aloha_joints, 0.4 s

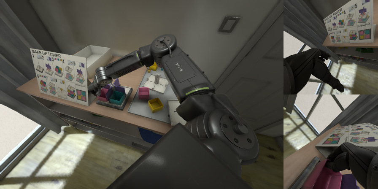R joints 101 30 -119 93 67 -34 39, 598 -69 70, 10 -6 -99, 78 63 4, 0, tips 13 32 104, 19 45 106, 5 44 105, -8 35 47, -18 35 43. L joints -24 127 29 118 89 -50 57, 503 265 248, 0 0 -100, -100 0 0, 81, tips 13 10 103, 18 -89 104, 3 -90 105, -11 -90 102, -24 -88 86. Torso joints 699. Base. Head -38 49. Camera 115 -47 526, 52 -40 -75, -61 -79 0
[-0.422, 2.216, 0.514, 2.067, 1.546, -0.873, 0.990, 1.00, 0.013, 0.010, 0.103, 0.018, -0.089, 0.104, 0.003, -0.090, 0.105, -0.011, -0.090, 0.102, -0.024, -0.088, 0.086, 1.764, 0.528, -2.085, 1.627, 1.165, -0.589, 0.687, 0.00, 0.013, 0.032, 0.104, 0.019, 0.045, 0.106, 0.005, 0.044, 0.105, -0.008, 0.035, 0.047, -0.018, 0.035, 0.043, 0.699, 0.000, 0.000, 0.000, -0.662, 0.854]

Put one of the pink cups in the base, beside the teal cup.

[-0.422, 2.216, 0.514, 2.068, 1.546, -0.873, 0.990, 1.00, 0.013, 0.010, 0.103, 0.018, -0.089, 0.104, 0.003, -0.090, 0.105, -0.011, -0.090, 0.102, -0.024, -0.088, 0.086, 1.780, 0.532, -2.080, 1.635, 1.186, -0.600, 0.675, 0.16, 0.013, 0.023, 0.104, 0.020, 0.056, 0.105, 0.006, 0.054, 0.105, -0.008, 0.035, 0.049, -0.018, 0.034, 0.046, 0.699, 0.000, 0.000, 0.000, -0.660, 0.853]
